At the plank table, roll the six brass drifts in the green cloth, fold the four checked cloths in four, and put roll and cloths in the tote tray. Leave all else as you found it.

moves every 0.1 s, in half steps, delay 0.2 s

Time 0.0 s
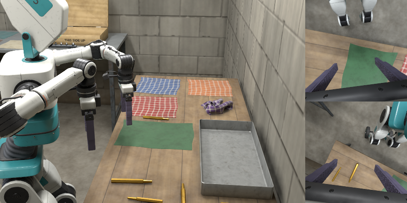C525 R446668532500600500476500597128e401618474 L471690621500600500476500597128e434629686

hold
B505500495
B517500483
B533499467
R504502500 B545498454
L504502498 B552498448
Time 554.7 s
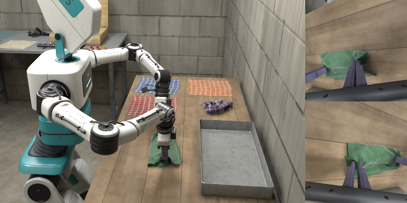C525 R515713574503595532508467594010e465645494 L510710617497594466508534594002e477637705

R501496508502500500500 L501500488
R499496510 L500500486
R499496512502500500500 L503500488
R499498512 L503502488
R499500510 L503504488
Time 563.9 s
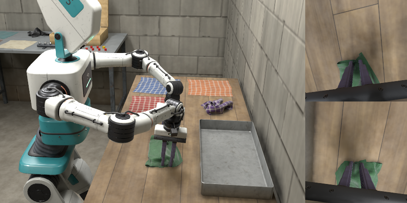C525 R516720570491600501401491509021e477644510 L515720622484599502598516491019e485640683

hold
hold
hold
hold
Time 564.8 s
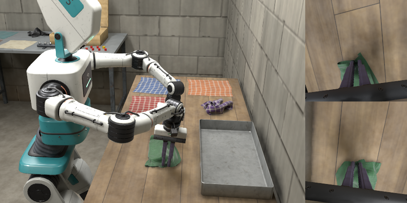C525 R516720570490599501401490509013e477644510 L514720622481598502598519491013e485640682

R496502500 L494504501
R494502501 L496502500
R496502500500500502495
R498500500 L496502500
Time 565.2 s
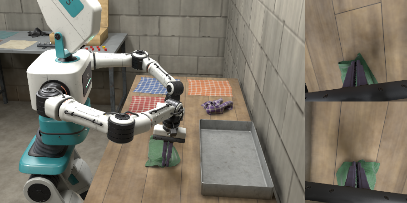C525 R515720570490600501401490509004e477644510 L513720623481598501598519491005e485641683

R498500500500500500500
hold
hold
hold
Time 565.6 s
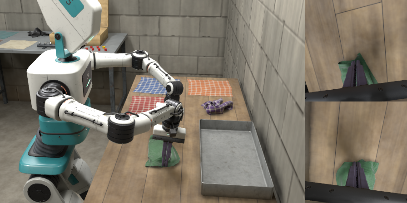C525 R514720570489599501401489509002e476644510 L513720623481598501598519491004e485641683

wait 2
R502498500 L500498500
R502494500 L500494500502500498500
R502490502 L500492498
R500490502 L500490498500500498500
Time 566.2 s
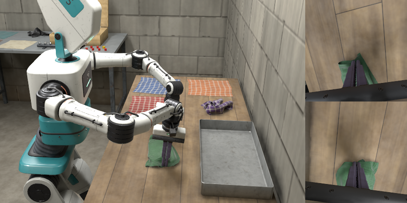C525 R514720570490599501401489509002e476644510 L513720623481598501598519491004e485641683

R500490500 L500488498498500498500
R500490500 L500490500500500496500
R502490500 L502492500
R502492500 L502492500500500498500
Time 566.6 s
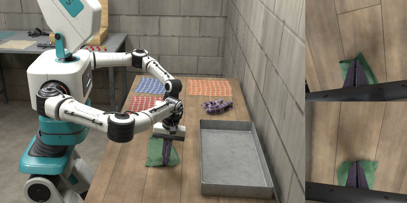C525 R514718570490599501401490509002e477643510 L513717622483599501598517491004e484639684

R502492502 L502490500500500498500
R500492502 L500490500500500498500
R500494500 L500494500500500498500
hold
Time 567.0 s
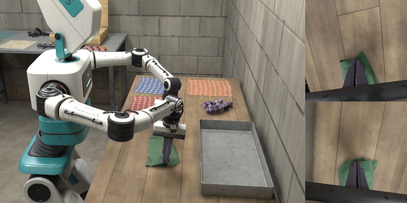C525 R515716570490599501401489509002e477642510 L513716622485599502598515491004e484638685

hold
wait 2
R500496500 L500496498
R500492502 L498494498500500498500
R500490502 L498492498500500496500
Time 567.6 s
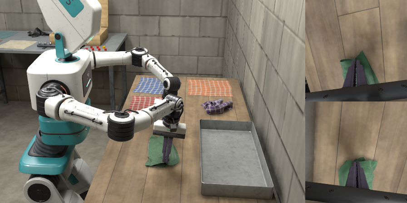C525 R515715570490599501401489509002e477642510 L513715622486599502599514491004e484638685

R498490502 L500490500500500496500
R498490502 L502490500500500496500
R500490500 L500492498
R500494500 L500494498
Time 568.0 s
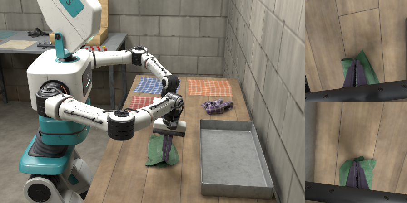C525 R514713571490599501401490509002e477641510 L513713622489599501599512491004e484637686

hold
hold
hold
R500502504500500496500
R501504508499500494500
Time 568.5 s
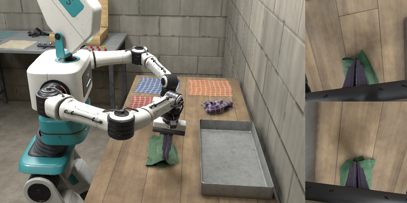C525 R514712571490599501401490509002e477641510 L513712622489599501599511491004e484636686

R501506508499500494500
R501506506499500494500
R500504504
hold
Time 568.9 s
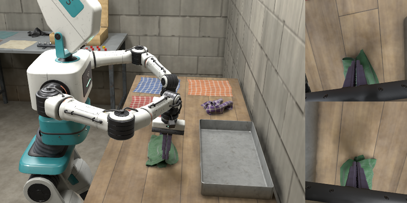C525 R515713572493600501401493509002e477641510 L513712622489599501599511491004e484636686

hold
R500498500500500500530
R500494500
R500492498
R500492496
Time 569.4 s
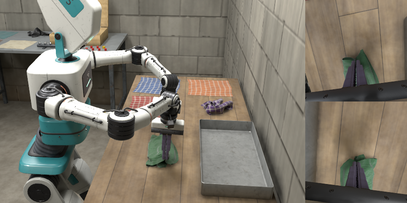C525 R515713573494600500401494509002e477641510 L513712622489599501599511491004e484636686

R499490494
R501490490
R500494486
R498498486
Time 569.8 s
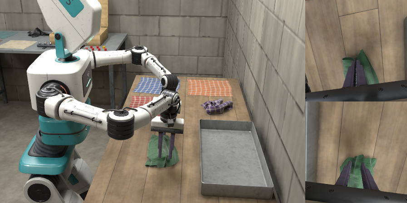C525 R514711572495600500401495509032e476640509 L513712622489599501599511491004e484636686

R496500486
R496504486
R499508488e495494491
R499508490e495494491 Le500494500
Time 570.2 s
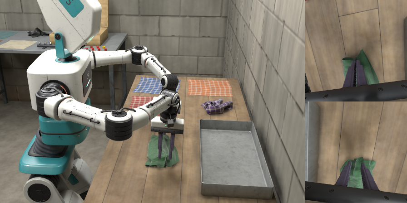C525 R514710569495600501401495509032e475640507 L513712622489599501599511491004e484636686

R499504494
hold
hold
hold
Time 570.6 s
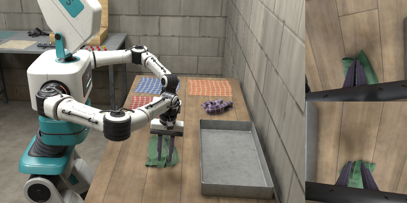C525 R514712567495600501401495509032e474639505 L513712622489599501599511491004e484635686

hold
R500510500
R500522502
R500526502
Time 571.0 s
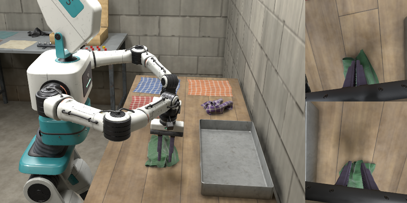C525 R514712567495600501401495509032e474639505 L513712622489599501599511491004e484635686

R500524502
R500522504
R500520502
R500516502
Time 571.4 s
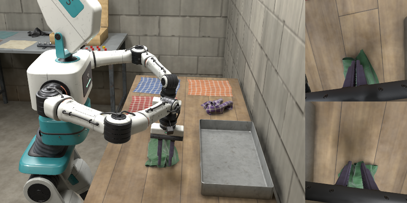C525 R514717567495600500401495509032e474642506 L513712622489599501599511491004e484635686

R500512502
hold
hold
hold
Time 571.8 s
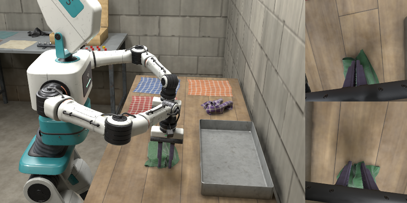C525 R514720568495600500401495509032e475644506 L513712622489599501599511491004e484635686

R498502500500500502490
R496502500
R496502500500500502500
R496502498500500502500
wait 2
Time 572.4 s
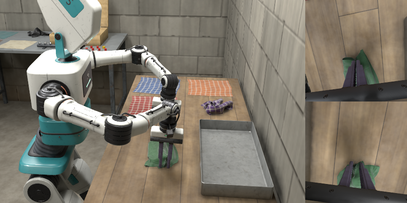C525 R514720568494600501401494509022e475644506 L513712622489599501599511491004e484635686

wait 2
R498502500500500502491
R498502500500500504500
R498502500
R496502500
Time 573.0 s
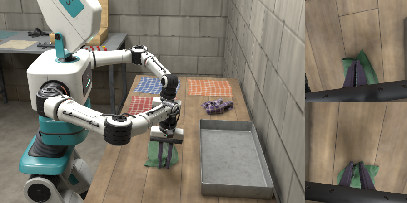C525 R513720568493600501401493509022e474644506 L513712622489599501599511491004e484635686

R496502500500500502500
hold
hold
hold
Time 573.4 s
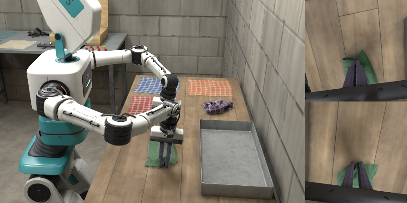C525 R513720568492600501401492509013e475644506 L513712622489599501599511491004e484635686

hold
R500502500500500500493
R500502500500500500493
R500502498498500500493
hold
R500502500500500500494
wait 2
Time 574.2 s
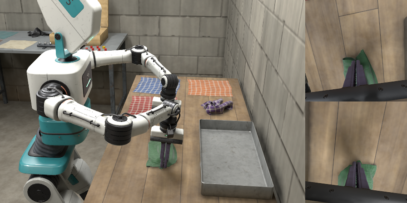C525 R513720568492600501401492509003e475644507 L513712622489599501599511491004e484635686

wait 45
R498500500
hold
hold
hold
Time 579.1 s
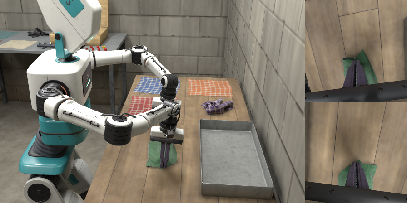C525 R513720568492600501401492509003e475644506 L513712622489599501599511491004e484635686

R500496500 L500498500500500498500
R500492500
R500490502
R502490502 L500498500
R502488504
